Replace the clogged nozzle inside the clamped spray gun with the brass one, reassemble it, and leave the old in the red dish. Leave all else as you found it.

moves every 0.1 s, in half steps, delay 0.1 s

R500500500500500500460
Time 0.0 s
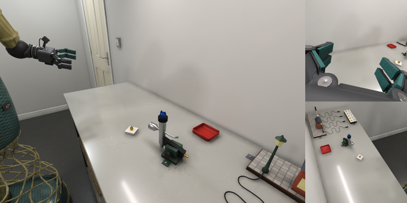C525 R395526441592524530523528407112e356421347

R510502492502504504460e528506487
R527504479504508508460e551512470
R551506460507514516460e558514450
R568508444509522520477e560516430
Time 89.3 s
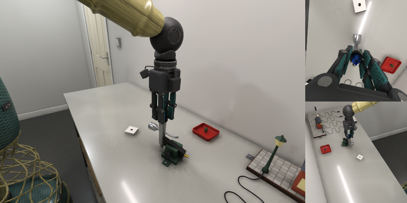C525 R510557347500600501583499555029e407450309

R500500500500606502500
R500500500498604502500e489486576
R500500500498606500500
R500500500498606502500
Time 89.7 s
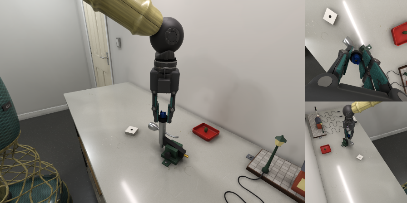C525 R510557347500600501598500480029e404446324

R500500500498606502500e493498582
R498500500498604500500
R498500500500598500500
R500500500498562500500e498506546
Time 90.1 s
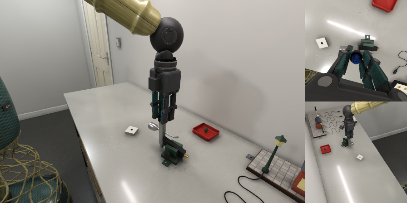C525 R510557347500600501555500417029e402445341

R500500500498524500500
R500500500500508500500
hold
R500500500500506500500
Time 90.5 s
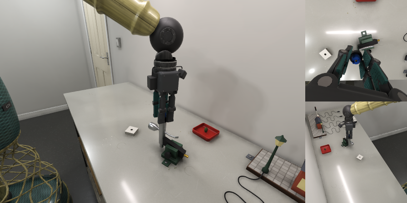C525 R510557347500600500532500405030e402446347

R498500500500516500500e499504530
R500500500500524500500e496508550
R500498502500520500500
hold
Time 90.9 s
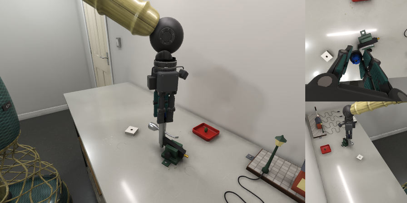C525 R510557347500600501523501403030e402447351

hold
R500498500500504500516
hold
hold
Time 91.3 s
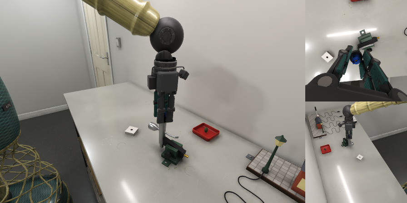C525 R510557347500600501521501402033e402447353

R498500500
hold
hold
hold
R500488500e496500514
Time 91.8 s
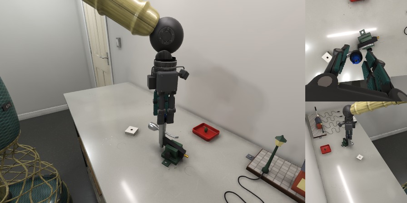C525 R510557347500600501520501402046e402447353

R500474500e491498524
R498458502e487496532
R496448502e481496537
R478442499e467486539
